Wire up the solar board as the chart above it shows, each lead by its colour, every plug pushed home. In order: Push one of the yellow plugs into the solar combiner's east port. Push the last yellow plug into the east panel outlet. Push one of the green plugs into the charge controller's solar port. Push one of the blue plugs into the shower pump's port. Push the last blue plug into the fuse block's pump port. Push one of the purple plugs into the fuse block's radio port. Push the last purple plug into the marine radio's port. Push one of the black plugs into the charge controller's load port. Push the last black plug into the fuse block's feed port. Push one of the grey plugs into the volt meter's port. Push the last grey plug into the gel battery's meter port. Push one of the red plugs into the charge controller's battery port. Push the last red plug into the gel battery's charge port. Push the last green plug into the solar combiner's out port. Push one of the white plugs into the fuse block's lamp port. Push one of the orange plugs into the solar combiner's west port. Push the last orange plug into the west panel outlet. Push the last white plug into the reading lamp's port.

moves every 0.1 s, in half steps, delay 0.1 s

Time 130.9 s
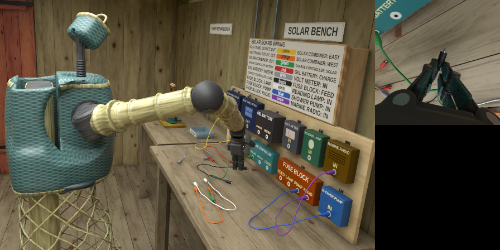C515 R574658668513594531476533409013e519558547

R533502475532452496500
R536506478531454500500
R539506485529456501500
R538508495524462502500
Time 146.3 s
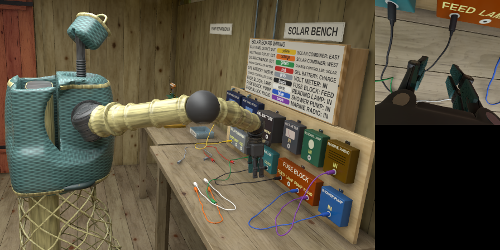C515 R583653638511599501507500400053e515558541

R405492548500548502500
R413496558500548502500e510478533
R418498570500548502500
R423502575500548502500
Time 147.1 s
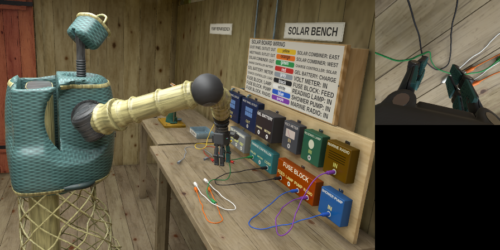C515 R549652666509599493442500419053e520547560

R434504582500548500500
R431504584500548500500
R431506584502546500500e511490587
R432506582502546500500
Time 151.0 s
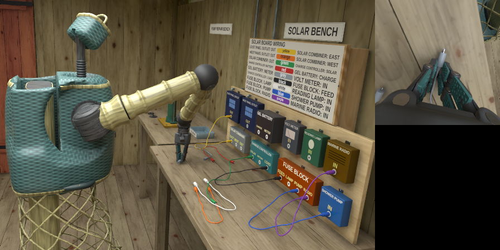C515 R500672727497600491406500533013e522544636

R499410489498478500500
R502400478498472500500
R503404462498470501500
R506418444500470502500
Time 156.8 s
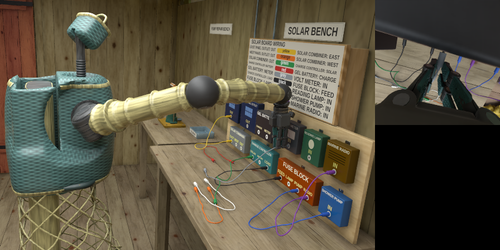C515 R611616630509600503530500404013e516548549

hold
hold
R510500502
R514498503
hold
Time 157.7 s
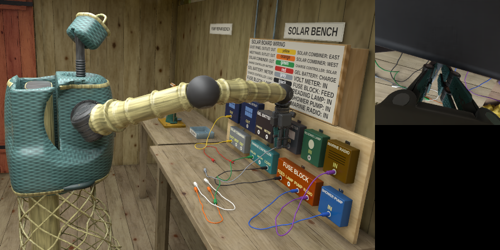C515 R611616630508600502530500404013e516548550

R498498501
R498498501
R498498500
hold
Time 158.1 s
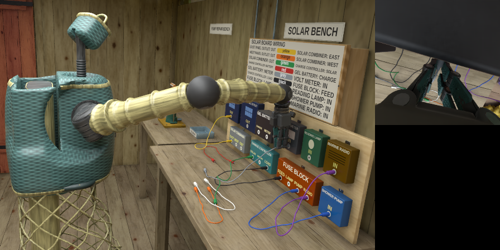C515 R611616630510600502529500404013e516548549

hold
R498498500500500498540
hold
hold
R498498501
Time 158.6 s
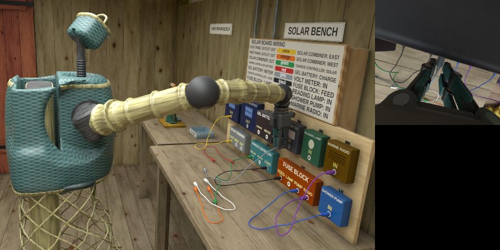C515 R611616630510599503530500405039e515548548

R499498504
hold
R482496498
R452490488
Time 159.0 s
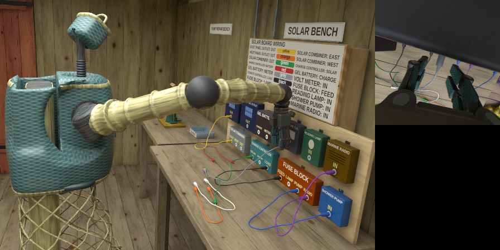C515 R611616630511599503530500405053e515548548

R425486477500496500500
R408490473500490502500
R402500471500484502500
R402510471500478502500
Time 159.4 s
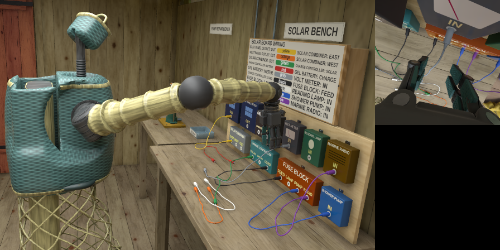C515 R596614626511599503533499406053e508547536

R402518471500476502500
R402524471500474502500
R404528474500474502500
R405534476500476502500
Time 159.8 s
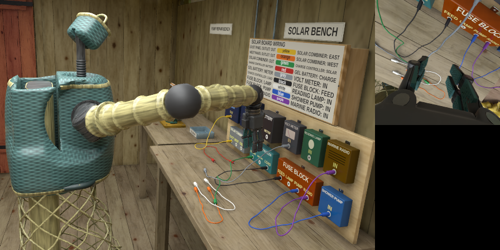C515 R575618619510599505549499413053e498552520

R405538484500476502500
R406542495499474504500
R412546513499474504500
R423550534500476502500
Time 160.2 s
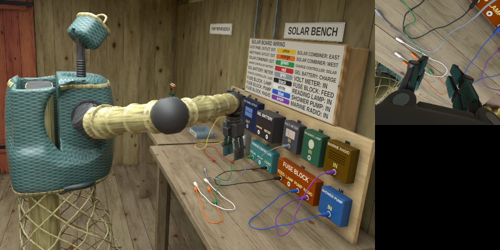C515 R554626616508599506565499424053e489561508

R439550555500476502500
R459548574500476502500
R473542590500476502500
R480536596500476500500
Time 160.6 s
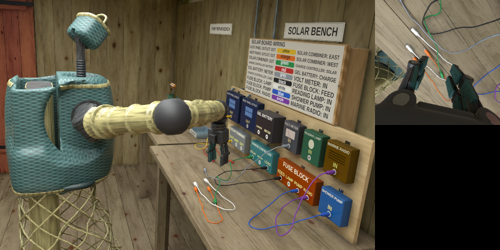C515 R541637627507600507578500437053e493560512

R484530597500474500500
R485526601502474500500e562484590
R488522604502476500500
R492520603502476500500
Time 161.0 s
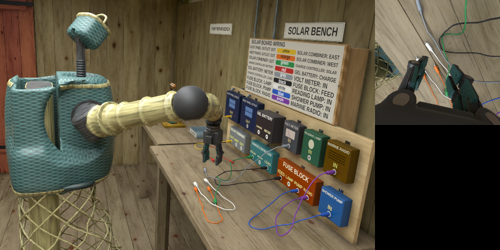C515 R536645651504600508590500456053e510553536

R492518603500476500500
R491520603500474500500
R492520599502476500500
R494524589502478500500
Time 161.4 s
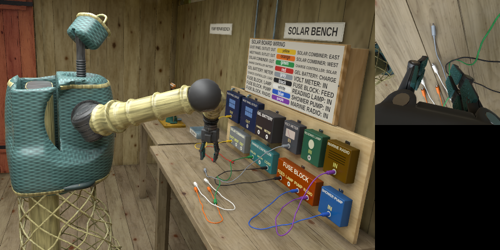C515 R534649671502600508596500471053e519551553

R495528575502480499500
R498530555502486499500
R498524531500492500500
R499510512
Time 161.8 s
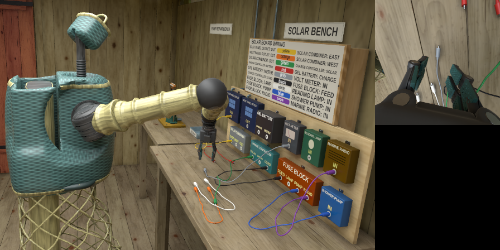C515 R533656687501600509599500486053e526553572

hold
hold
hold
hold
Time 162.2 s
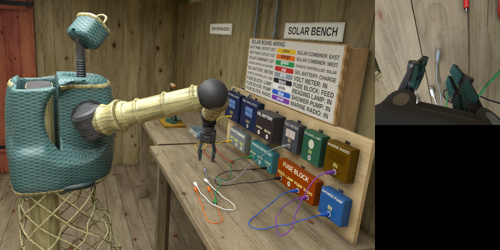C515 R533657688501600509599500487053e526553572

R500500500
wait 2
R498524500500500500483
R496548499
R498562500
R498564500
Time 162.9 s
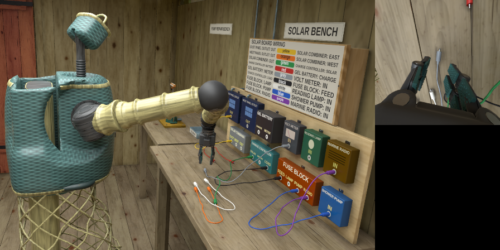C515 R533662688501600509599500487036e527555573

R496556499
R498542500
R500524500
R500512500
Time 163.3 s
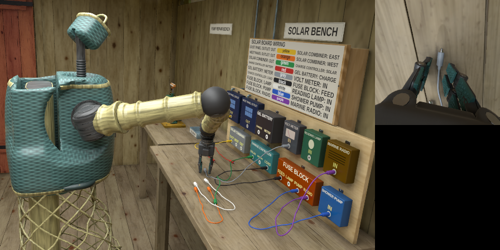C515 R532674688501600509599500487036e529561576

hold
hold
R500498498
R501496496
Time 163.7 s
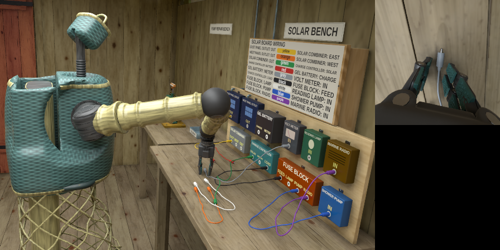C515 R532676688501600509599500487036e530562576

R500498494
R500504494
hold
hold
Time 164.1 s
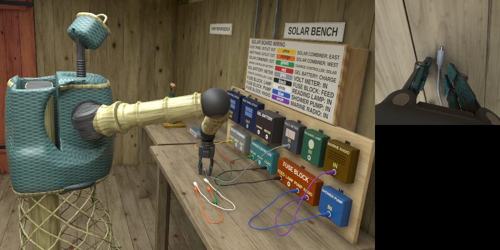C515 R532676686501600509599500487036e529562575

R500502500500500500490
R500502500500500500490
R500502500500500500466
hold
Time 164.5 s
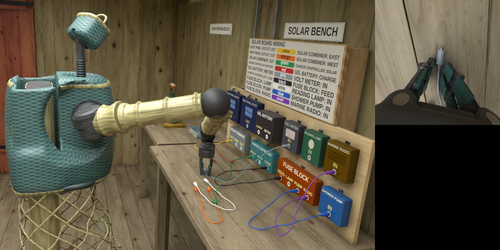C515 R533676686501600509599500487015e529562575

hold
hold
R500498500
R500474500500504500500
R502444499500508498500
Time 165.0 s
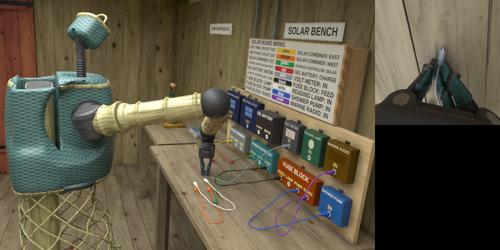C515 R533676686501600509599500487014e529562574

R506422493500520498500
R511412488500530500500
R519412482500536502500
R525416475500536502500e477468461
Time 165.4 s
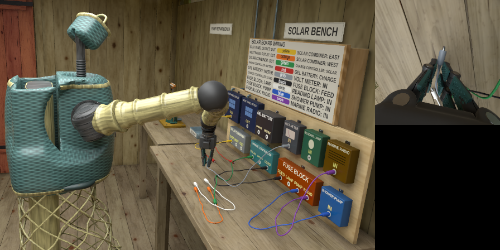C515 R534660685503600509596499472014e526553570

R533422469500536500500
R538426462500536500500
R544432457500536500500
R549438455500536500500
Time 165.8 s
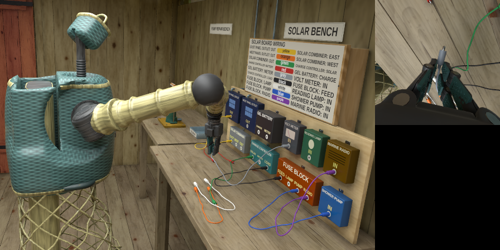C515 R541642678505600508584500446014e520547560

R554446450500536500500
R556452448498536500500
R562452452498536500500
R567454457499536498500
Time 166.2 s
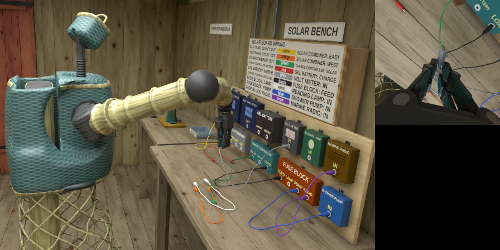C515 R553630667507600507566501425014e514543551

R573458465500536498500
R575462473500536500500
R580466487498534500500
R579474497499530498500
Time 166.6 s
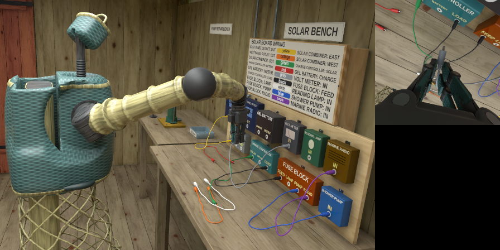C515 R569620658508600505543501410014e512541549

R566482506499518498500
R549488510
R525496508
hold
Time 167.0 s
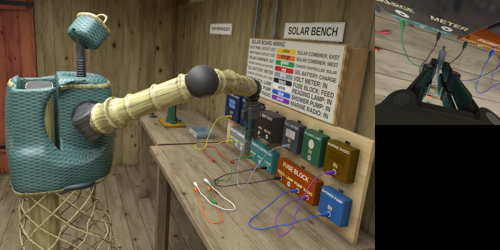C515 R585616659509600502529499404014e515540557

hold
R498498500
hold
hold
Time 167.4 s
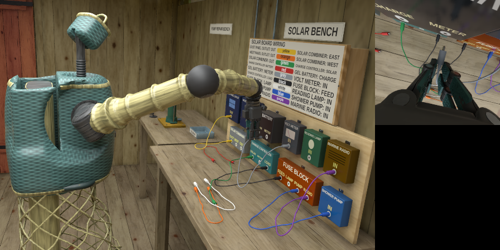C515 R585616659510599502529499404014e515540557

hold
hold
hold
hold
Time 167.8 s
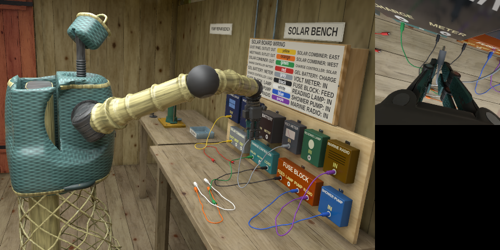C515 R585616659510599502530499404014e515540557

hold
hold
hold
hold
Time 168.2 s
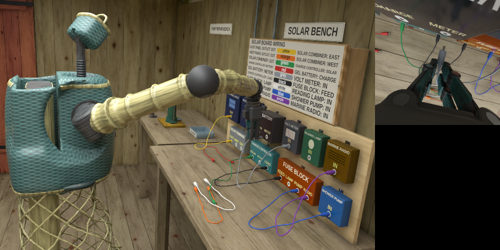C515 R585616659510599502530499404014e515540557

R505500512
R514500520
R516500517
R514500510
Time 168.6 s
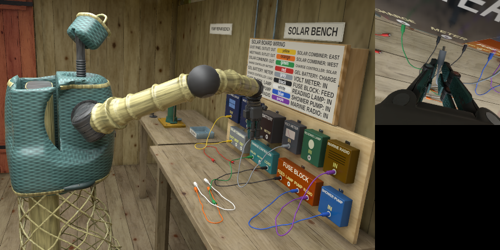C515 R587616661510599502529499404014e516540560

R511498505
R509498504
R509500504
R511500505
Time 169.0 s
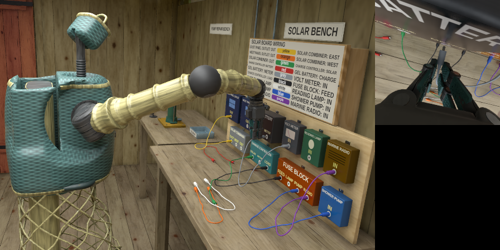C515 R590616662510599502530499404014e518540562

R513498505
R516500508
R513500507
hold
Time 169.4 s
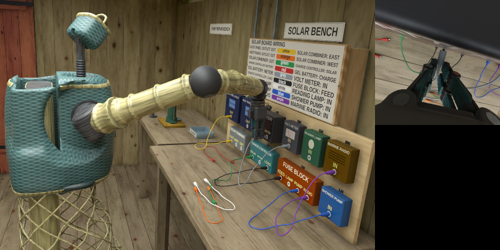C515 R592616663510600502529499404014e518541564

hold
hold
hold
R509500504
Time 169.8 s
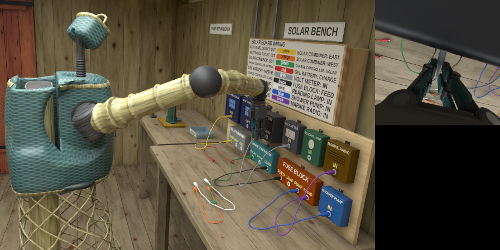C515 R592616663509600502529499404013e519541564

R513500505
R515500506
R517500506
R519500505
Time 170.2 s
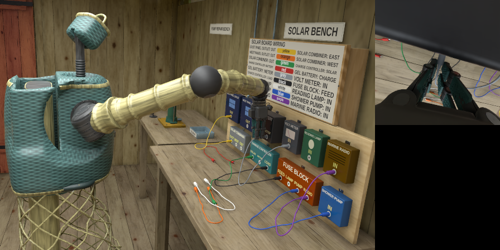C515 R592616663508600502529499404013e519541565

hold
R516500504
R512502503
R508500502
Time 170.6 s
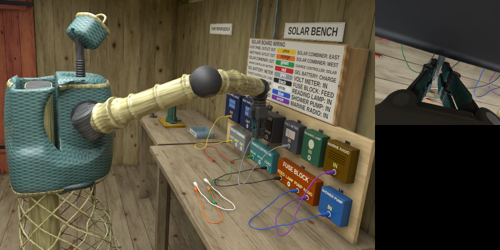C515 R592616663508600502529499404013e519541565

R506500501
R506500501
hold
R506500500
hold
R506500500501500496500
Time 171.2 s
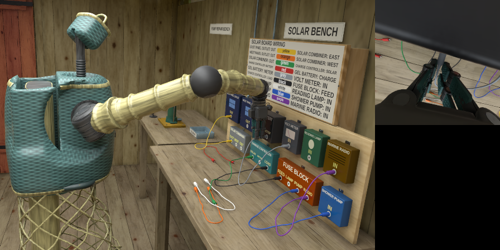C515 R592616663509600502530499405013e519541564

R506502501502500490500
R506504501503502486500
R510502502505502489500
R515500506
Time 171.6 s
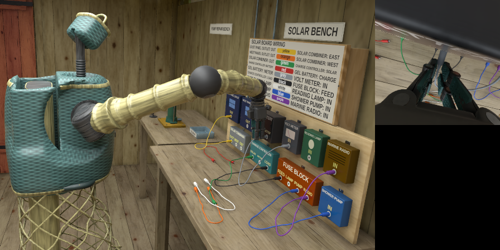C515 R592617663514599504530499405013e518541562

R517498506501500496500
hold
R514500503
R508500502
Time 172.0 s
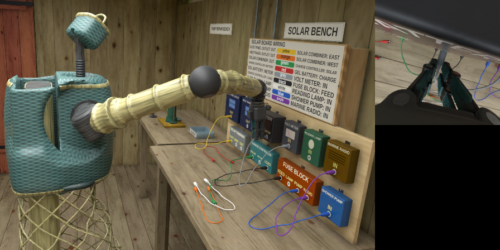C515 R592617663513599504530499404013e518541563

hold
hold
hold
hold
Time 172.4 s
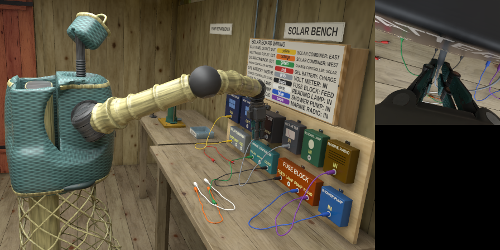C515 R592617663514599504530499404013e518541562

R511496505500500502500
R513494505498500508500
R513496505499500504500
R513498505500500498500
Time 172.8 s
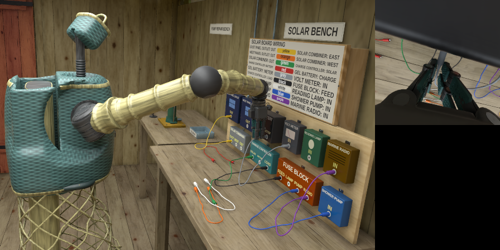C515 R592616663508600502529500404013e519541564

R508500502
R504500501
R500500500
R498498501
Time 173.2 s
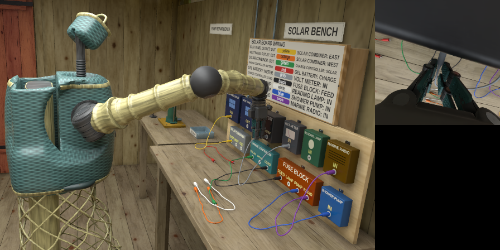C515 R592616663509600502529500404013e519541564

R498498501
R498498500
hold
hold
R498498500500500500510
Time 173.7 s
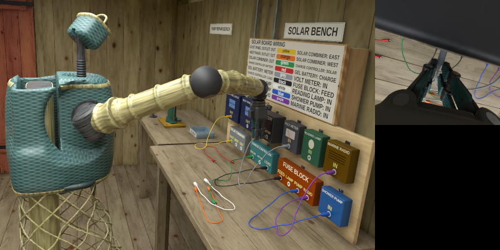C515 R592616663510599503530500405013e518541563

R498498500500500500508
hold
R499498504
hold
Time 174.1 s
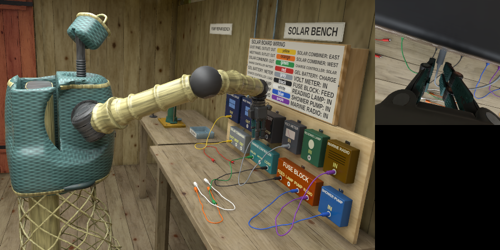C515 R592616663510599503530500405022e518541563

R500500500
R497500497500500502500
R490500498498500508500
R486500499496500509500
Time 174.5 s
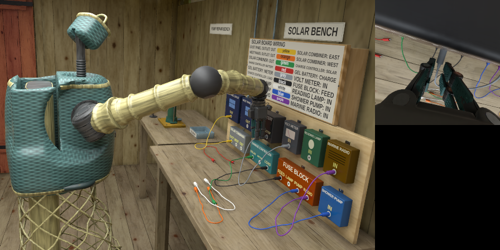C515 R591616663507600502530500405022e519541564

R487502501
R490502499500500502500
R494500499
hold
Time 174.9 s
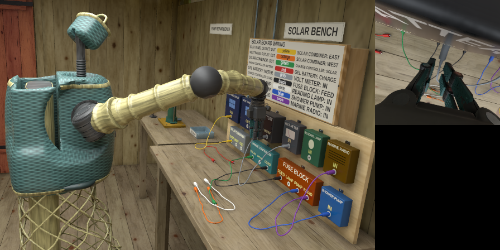C515 R589617662505600501530500405022e519541564

hold
R500498502500500500489
hold
hold
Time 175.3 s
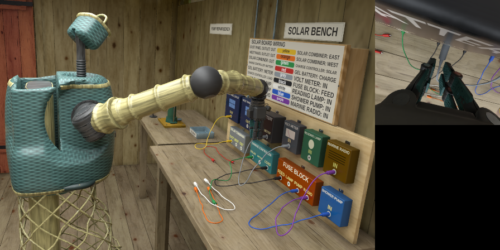C515 R589616662505600501530500405010e519541564

hold
hold
R503500503
R509500504
R513500505
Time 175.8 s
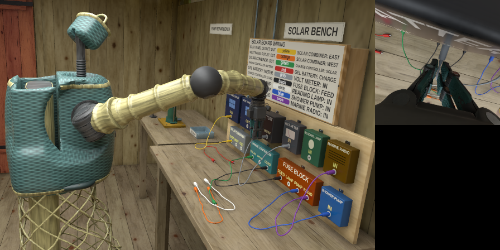C515 R590616663505600501530500405011e519541564

R517500506
R523500508
R529502509
R531502508
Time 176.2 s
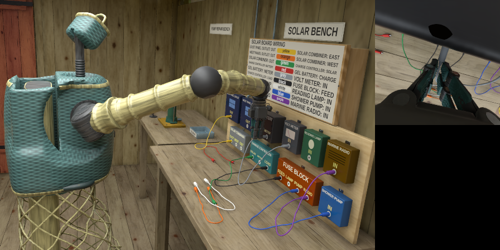C515 R591616663503600500530500405011e520542567

R529502507
R521502505
R512502503
R508502502
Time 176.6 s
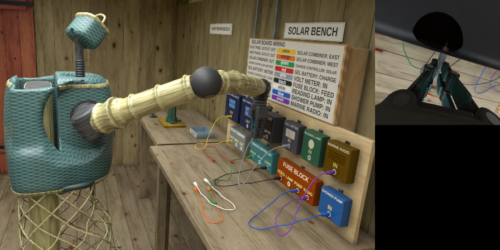C515 R591616663501600500530500405011e520542567

R504502501
R503502503
R504502501
hold
